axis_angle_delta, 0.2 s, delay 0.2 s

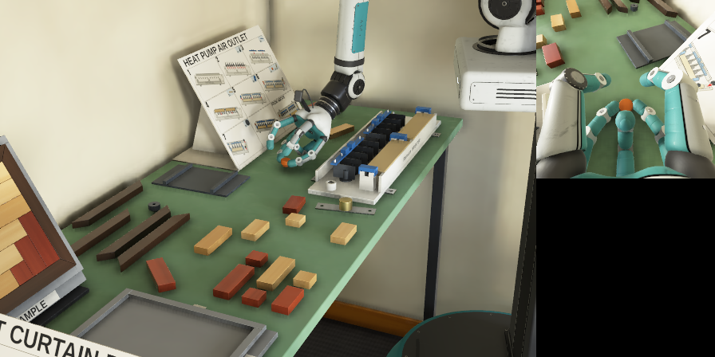R 548 36 32, 51 64 -57, 17 -73 -66, 41, tips 0 -47 146, 44 -15 146, 12 14 148, 12 -17 93, -17 -4 147. Base. Camera 259 1653 688, 19 -90 -40, -98 -19 -3

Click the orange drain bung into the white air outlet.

position: -0.1 -0.1 -0.9; gripper: 2.6; thumb: 0.0 0.0 0.0; index: 0.0 0.0 0.0; middle: -0.6 -0.4 -0.3; ring: 0.1 -0.1 0.1; little: 0.6 0.3 -0.3
base: 0.0 0.0 0.0
